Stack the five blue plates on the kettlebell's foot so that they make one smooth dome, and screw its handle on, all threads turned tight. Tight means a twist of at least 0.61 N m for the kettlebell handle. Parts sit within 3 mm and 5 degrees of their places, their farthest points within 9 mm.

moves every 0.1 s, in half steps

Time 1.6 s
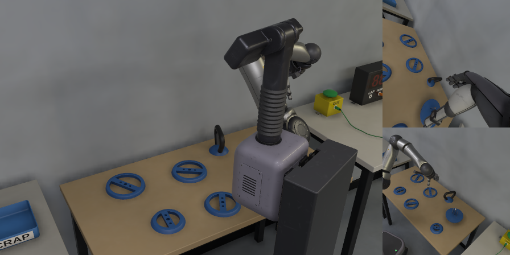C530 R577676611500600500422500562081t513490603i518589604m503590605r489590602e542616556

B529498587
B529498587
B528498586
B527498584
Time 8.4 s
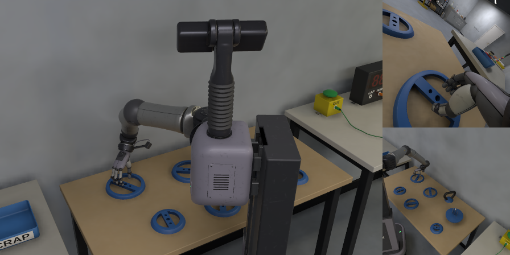C530 R436769599511599494451500413039t513514605i518565605m503565605r490566602e456676572

hold
hold
hold
R502496496
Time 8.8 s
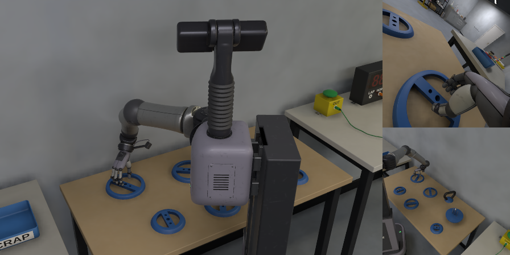C530 R436769599511599494451500413039t513514605i518565605m503565605r490566602e456676572

hold
hold
hold
hold
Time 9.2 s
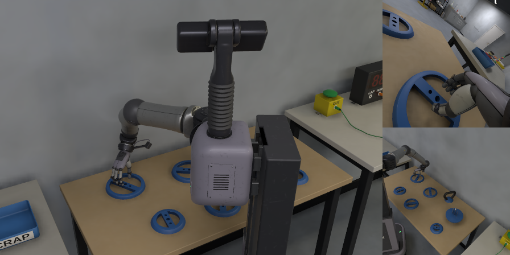C530 R436769599511599494451500413039t513514605i518565605m503565605r490566602e456676571

R500502498
R500508500
R500512500
R500514500
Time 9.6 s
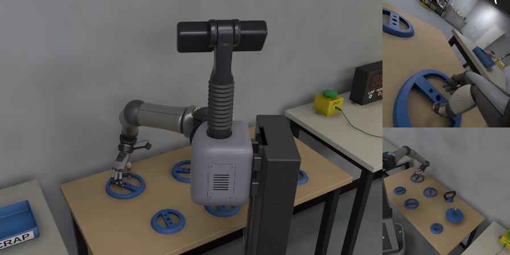C530 R436770599511599494451500413039t513514605i518565605m503565605r490566602e456677572

R500512498
R502514498
R502512498
R502514498
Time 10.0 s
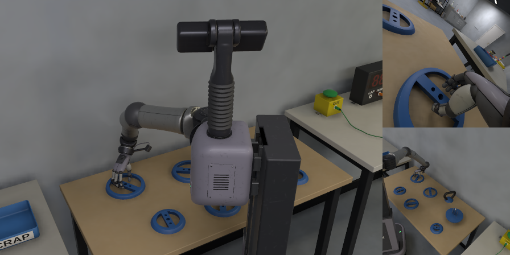C530 R436773599511599494451500413039t513514605i518565605m503565605r490566602e457679572

R502512498
R502510498
hold
hold
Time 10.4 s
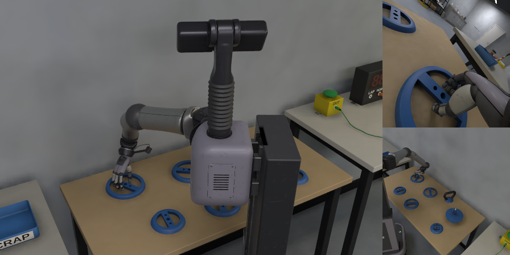C530 R436774599511599494451500413039t513514605i518565605m503565605r490566602e457681573

hold
R500498498t500502500i500498500m500498500r500498500
Rt500510500i500490500m500490500r500490500
Rt500512500i500488500m500488500r500488500
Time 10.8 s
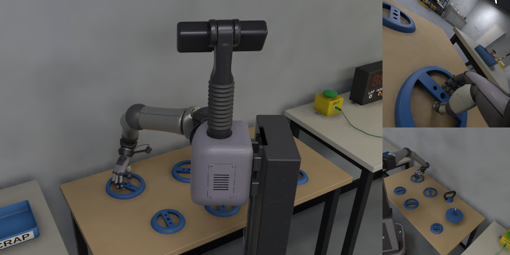C530 R436774599511599494451500413028t513519605i518559605m503559606r490560602e457681573

Rt500512500i500489500m500489500r500488500
Rt500506498i500497499m500498499r500494500
Rt502517494i500492497m500497498r500496499
Rt503528488i499486494m500494496r500494498
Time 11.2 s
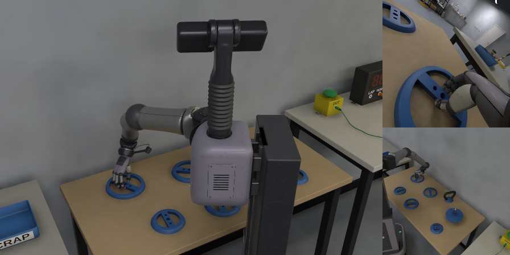C530 R436774599511599494451500413020t513523604i518555605m503555605r489555603e457681572

R502492500t503530487i499485494m500492496
R502484498t503530487i499484494m500491496
R500466498m501491497r501493498
R500444498i500483494
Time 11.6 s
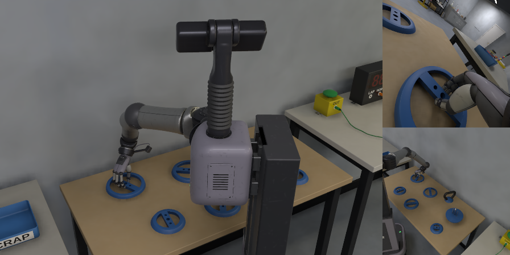C530 R436773600511599494451500413018t514524604i517555605m503554605r489553603e457680572

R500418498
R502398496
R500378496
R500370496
